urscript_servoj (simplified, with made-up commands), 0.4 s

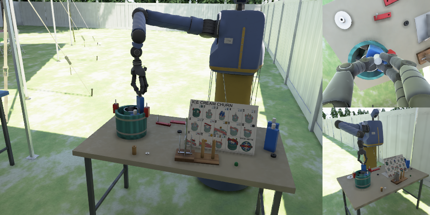R joints 112 59 -125 92 -71 13 53, 771 -537 290, 1 7 -100, 35 93 7, 7, tips 0 -15 176, 15 18 178, -15 11 178. Torso joints 780. Base. Camera 2351 190 822, -88 -32 -35, -34 94 1
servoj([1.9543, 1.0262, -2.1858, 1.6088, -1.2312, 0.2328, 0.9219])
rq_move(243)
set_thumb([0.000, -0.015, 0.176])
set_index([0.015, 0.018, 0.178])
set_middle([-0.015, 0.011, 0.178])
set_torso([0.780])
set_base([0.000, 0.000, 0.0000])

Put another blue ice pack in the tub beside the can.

servoj([1.8384, 1.0219, -2.1585, 1.5725, -1.1652, 0.2035, 0.9053])
rq_move(255)
set_thumb([0.000, 0.001, 0.168])
set_index([0.015, 0.001, 0.171])
set_middle([-0.015, 0.002, 0.175])
set_torso([0.779])
set_base([0.000, 0.000, -0.0001])
